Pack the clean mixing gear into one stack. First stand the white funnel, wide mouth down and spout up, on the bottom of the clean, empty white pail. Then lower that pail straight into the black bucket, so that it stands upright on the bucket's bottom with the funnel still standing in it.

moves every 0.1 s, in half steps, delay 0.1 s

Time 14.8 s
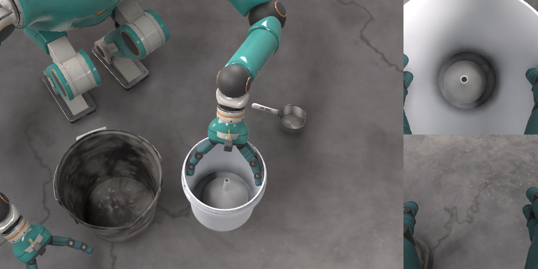C565 R428875338561564454440500420126t500425646i512574647m488574647e350846426 L516846388492580441401501514126t500577643i512420643m488421643e546831487

L402480495500520503500
L400490502501520502500
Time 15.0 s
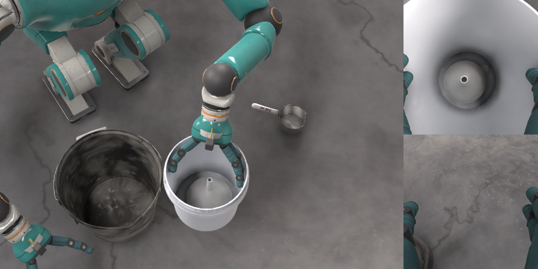C565 R428875338561564454440500420126t500425646i512574647m488574647e350846426 L505843387488580441402500521126t500577643i512420643m488421643e543831482

L399496506500520500500e469502466
L401500512500518500500e470504470
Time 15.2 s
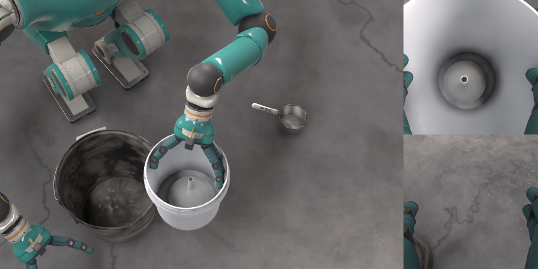C565 R428875338561565454440500420126t500425646i512574647m488574647e350846426 L497843388484580443404500527126t500577643i512420643m488421643e539831478

L402498516500518500500
L401498522500518500500
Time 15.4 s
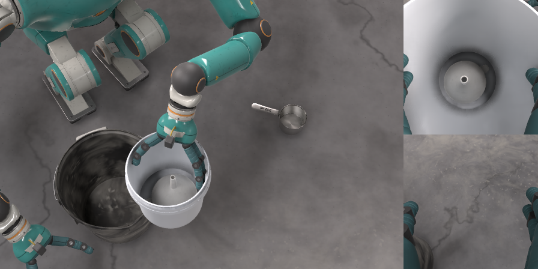C565 R428875338561564454440500420126t500425646i512574647m488574647e350846426 L483843389480580444406500535126t500577643i512420643m488421643e536832475

L402500526500518500500
L406500531500518500500
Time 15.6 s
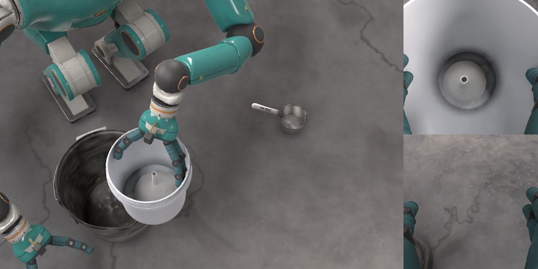C565 R428875338561564454440500420126t500425646i512574647m488574647e350846425 L473843392476580445409500541126t500577643i512420643m488421643e532833472

L407498535501518502500e463506481
L413498539500518503500e465506482
